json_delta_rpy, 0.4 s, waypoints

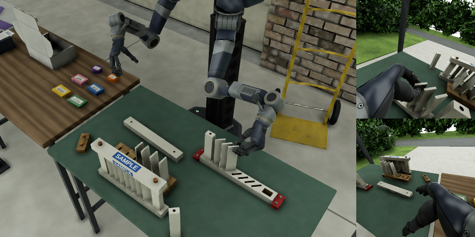R 482 -21 183, -22 60 -77, 94 34 0, 96, tips 15 -12 123, 21 106 124, 4 106 125, -13 107 122, -28 104 102. L 388 637 137, 70 -33 -63, -47 -88 -5, 2, tips 15 -38 124, 23 -55 125, 6 -55 126, -10 -42 56, -22 -42 51. Base. Camera 1039 1205 1109, -41 -60 -69, -82 58 -2

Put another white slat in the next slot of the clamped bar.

{"right": {"position": {"x": 0.0, "y": -0.9, "z": -0.3}, "rotation": {"roll": 0.0, "pitch": -0.2, "yaw": -0.1}}, "left": {"position": {"x": 0.1, "y": -0.4, "z": -0.4}, "rotation": {"roll": -0.4, "pitch": 0.3, "yaw": 0.1}, "grip": 0.10, "thumb": {"thumb_x": 0.1, "thumb_y": 3.0, "thumb_z": 0.1}, "index": {"index_x": 0.3, "index_y": -2.8, "index_z": 0.1}, "middle": {"middle_x": 0.1, "middle_y": -2.8, "middle_z": -0.1}, "ring": {"ring_x": 0.7, "ring_y": 0.8, "ring_z": 0.6}, "little": {"little_x": 0.4, "little_y": 0.0, "little_z": -0.1}}, "base": {"forward": 0.3, "left": -0.5, "turn_left": 0.0}}
